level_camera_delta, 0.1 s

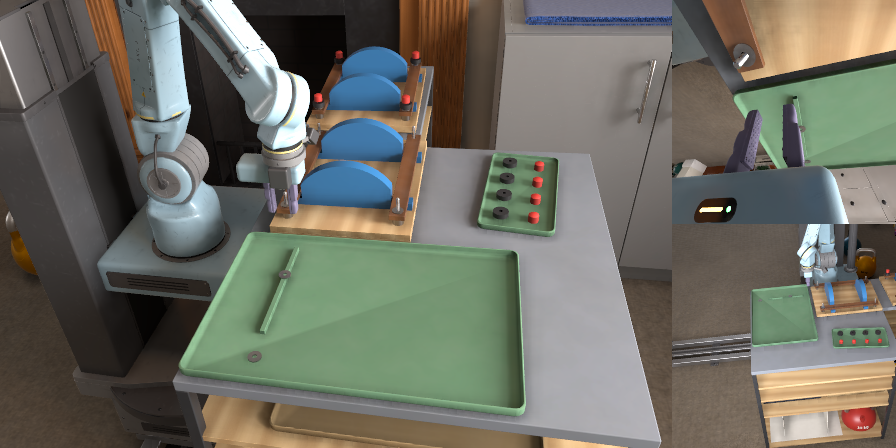R -114 575 872, -1 100 1, 98 1 -20, 26. Base. Camera 654, -4 58 82, 100 6 0

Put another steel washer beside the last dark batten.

R501515454500500500500
